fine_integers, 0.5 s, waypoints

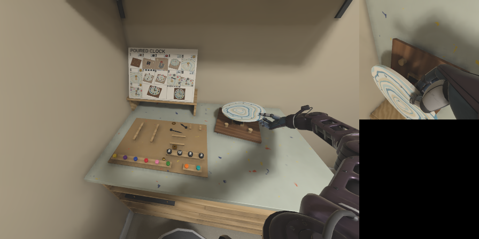R 474 -597 123, 89 45 2, 8 -12 -99, 0, tips 14 32 104, 20 45 105, 4 44 105, -10 41 101, -22 44 91. Base. Head -18 41. Camera 131 -30 534, 72 -23 -66, -30 -95 0
47388,-59657,12256,-14534,7581,-9800,32,1426,3153,10394,1984,4535,10545,352,4355,10488,-1023,4108,10067,-2231,4387,9136,0,0,0,-3066,7186

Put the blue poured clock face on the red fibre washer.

47351,-59608,10874,-15309,5891,-10377,0,1524,6233,8687,1645,3347,9941,391,3749,10136,-968,3758,9971,-2159,4437,9056,-13,-5,0,-3040,7186
